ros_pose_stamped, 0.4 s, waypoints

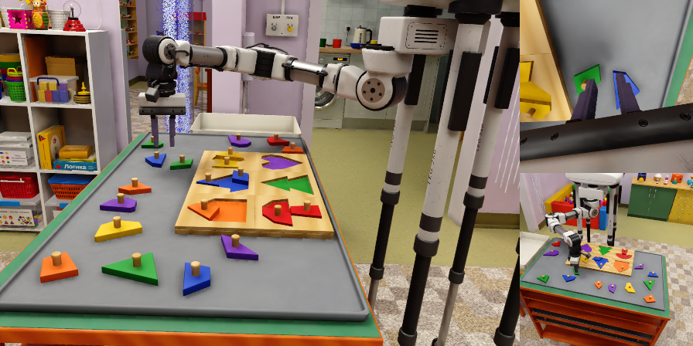R 793 69 83, -1 0 -100, 98 17 -1, 28. Base. Camera 566 1123 388, -2 -94 -34, -100 0 4
pose: {position: {x: 0.7927, y: 0.0692, z: 0.0830}, orientation: {x: -0.643, y: -0.766, z: 0.001, w: 0.003}}
gripper: {position: 0.0277}
base: {forward: 0.0000, left: 0.0000, turn_left: 0.000}

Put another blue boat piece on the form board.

pose: {position: {x: 0.8248, y: 0.0026, z: 0.0701}, orientation: {x: -0.720, y: -0.694, z: 0.002, w: 0.001}}
